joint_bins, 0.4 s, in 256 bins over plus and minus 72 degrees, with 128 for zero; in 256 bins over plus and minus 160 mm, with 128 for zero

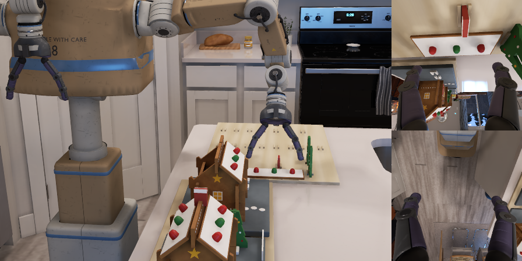R joints 126 -13 -106 79 -73 39 92, 347 8 290, 0 0 -100, 0 100 0, 126, tips 0 -74 146, 0 74 147. L joints 133 71 105 101 67 -1 8, 147 615 71, 56 -1 -83, 1 100 -1, 126, tips 0 74 146, 0 -74 147. Torso joints 651. Base. Camera 1588 587 604, -94 -13 -30, -13 99 -2

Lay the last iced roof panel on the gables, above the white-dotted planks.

128 128 128 128 128 128 128 255 128 128 128 128 128 128 128 131 131 127 125 127 127 255 128 128 128 128 128 128 128 128 128 128
